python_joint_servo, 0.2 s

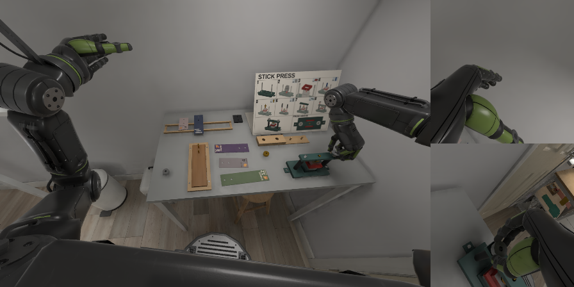R joints 97 47 -113 73 89 -110 164, 469 -427 122, 0 -1 -100, -78 -63 0, 19, tips 15 28 124, 24 62 125, 6 63 125, -10 43 56, -22 42 51. L joints 39 35 8 137 25 -88 111, 492 300 456, 85 -53 -5, -53 -85 4, 96, tips 15 12 123, 21 -106 124, 4 -106 125, -13 -107 122, -28 -104 102. Torso joints 463. Base. Camera 100 8 576, 63 6 -78, 10 -100 0
right.servo_j([1.696, 0.826, -1.969, 1.268, 1.557, -1.927, 2.857])
right.gripper.move(0.019)
right.move_thumb(0.015, 0.028, 0.124)
right.move_index(0.024, 0.062, 0.125)
right.move_middle(0.006, 0.063, 0.125)
right.move_ring(-0.010, 0.043, 0.056)
right.move_little(-0.022, 0.042, 0.051)
left.servo_j([0.675, 0.616, 0.148, 2.393, 0.436, -1.541, 1.932])
left.gripper.move(0.096)
left.move_thumb(0.015, 0.012, 0.123)
left.move_index(0.021, -0.106, 0.124)
left.move_middle(0.004, -0.106, 0.125)
left.move_ring(-0.013, -0.107, 0.122)
left.move_little(-0.028, -0.104, 0.102)
torso.move(0.463)
base.move(0.000, 0.000, 0.000)

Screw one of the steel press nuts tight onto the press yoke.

right.servo_j([1.699, 0.816, -1.980, 1.233, 1.596, -1.932, 2.888])
right.gripper.move(0.004)
right.move_thumb(0.019, 0.045, 0.119)
right.move_index(0.022, 0.055, 0.122)
right.move_middle(0.006, 0.055, 0.121)
right.move_ring(-0.010, 0.044, 0.056)
right.move_little(-0.021, 0.042, 0.051)
left.servo_j([0.675, 0.617, 0.149, 2.394, 0.437, -1.541, 1.932])
